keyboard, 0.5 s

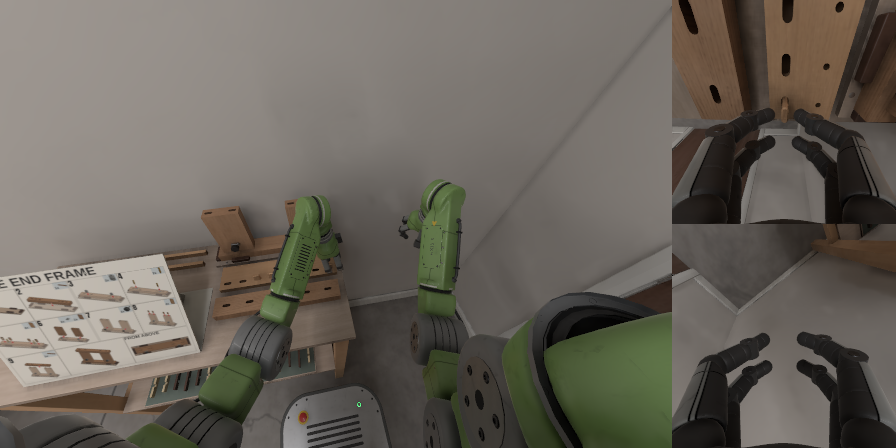R 266 593 473, 6 94 33, -91 -8 40, 29, tips 18 -23 147, 18 22 146, -18 23 146, -18 -23 147. L -7 644 396, 20 98 3, -17 0 98, 20, tips 18 18 147, 18 -18 147, -18 -18 147, -18 18 147. Base. Camera 1558, 0 75 66, 100 0 0

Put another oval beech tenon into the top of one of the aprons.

L> f6 x3 thumb 0 -3 0 index 0 3 0 middle 0 3 0 ring 0 -3 0
